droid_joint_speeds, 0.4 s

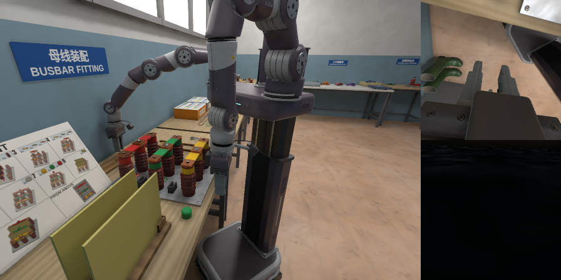R joints 27 85 13 40 0 42 8, 530 -422 900, 1 0 -100, -57 -82 -1, 23. L joints 8 33 42 109 4 -4 -56, 324 226 983, 0 1 -100, -70 -72 0, 27. Torso joints 917. Base. Camera 618 631 1351, -49 -78 -39, -85 53 1

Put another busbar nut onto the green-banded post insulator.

[0.00, 0.04, -0.03, -0.04, -0.01, 0.03, 0.46, 0.75, 0.00, 0.00, 0.00, 0.00, 0.00, 0.00, 0.00, 0.71, 0.000, 0.000, 0.000, 0.000]
